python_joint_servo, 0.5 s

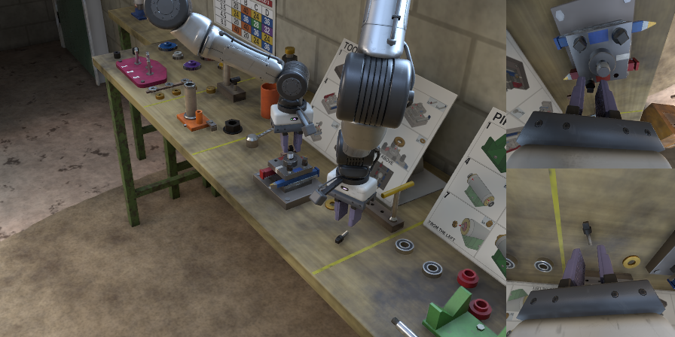R joints -38 27 -36 95 -5 -50 32, 1 -220 58, 0 0 -100, -25 97 0, 24. L joints -37 3 -39 97 -22 -67 108, 34 31 104, 0 0 -100, -90 43 0, 21. Torso joints 710. Base. Camera -717 -904 818, 47 69 -55, 82 -57 -1
right.servo_j([-0.672, 0.472, -0.620, 1.662, -0.096, -0.869, 0.562])
right.gripper.move(0.024)
left.servo_j([-0.647, 0.055, -0.676, 1.689, -0.381, -1.163, 1.879])
left.gripper.move(0.021)
torso.move(0.710)
base.move(0.000, 0.000, 0.000)

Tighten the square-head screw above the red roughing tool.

left.servo_j([-0.639, 0.063, -0.688, 1.689, -0.377, -1.168, 1.856])
left.gripper.move(0.007)
